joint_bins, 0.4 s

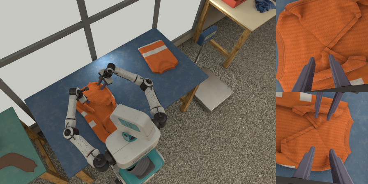R joints 84 24 -62 69 -96 89 -51, 615 -86 145, 18 37 -91, 98 2 21, 37. L joints 80 14 -66 57 -101 87 -50, 617 55 63, 9 -29 -95, -100 -2 -9, 36. Torso joints 273. Base. Camera -280 251 1684, 38 -32 -87, -60 -80 3

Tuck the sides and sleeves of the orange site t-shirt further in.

128 128 128 128 128 128 128 73 124 122 124 119 125 123 124 71 128 128 128 128
